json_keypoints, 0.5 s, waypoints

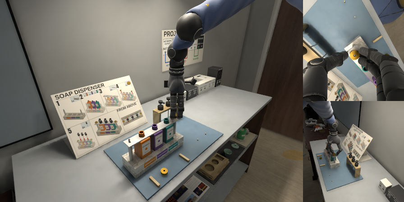R 641 130 991, 0 0 -100, -84 54 0, 26, tips 0 -25 176, 15 24 178, -15 24 178. Base. Camera 165 552 1341, 77 -48 -42, -54 -84 -3
{"arm": {"points": [641.0, 129.4, 1110.6, 660.3, 117.3, 990.5, 621.5, 142.4, 990.7], "thumb": [0.0, -25.1, 176.2], "index": [15.2, 23.7, 178.2], "middle": [-15.2, 23.7, 177.8]}, "base": [0.0, 0.0, 0.000]}

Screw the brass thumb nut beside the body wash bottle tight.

{"arm": {"points": [642.7, 132.0, 1110.9, 663.8, 142.0, 990.9, 621.3, 123.5, 990.9], "thumb": [0.0, -25.4, 176.3], "index": [15.2, 24.0, 178.3], "middle": [-15.2, 23.9, 177.4]}, "base": [0.0, 0.2, 0.000]}
